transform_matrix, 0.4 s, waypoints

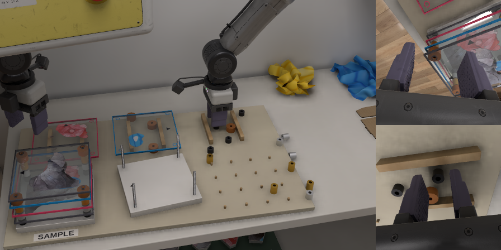R 194 -382 847, 0 0 -100, 99 -13 0, 30. L 163 76 965, 0 0 -100, -71 -71 1, 56. Base. Camera -801 46 1628, 76 -26 -60, -33 -94 0
right matrix: 0.128 0.992 0.000 0.194 0.992 -0.128 0.004 -0.382 0.004 -0.001 -1.000 0.847; gripper: 0.030
left matrix: 0.708 -0.706 -0.005 0.163 -0.706 -0.708 -0.003 0.076 -0.001 0.006 -1.000 0.965; gripper: 0.056
base: 0.000 0.000 0.000

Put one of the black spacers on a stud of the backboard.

right matrix: 0.128 0.992 0.000 0.194 0.992 -0.128 0.003 -0.381 0.003 0.000 -1.000 0.831; gripper: 0.000
left matrix: 0.708 -0.706 -0.005 0.163 -0.706 -0.708 -0.004 0.076 -0.001 0.006 -1.000 0.965
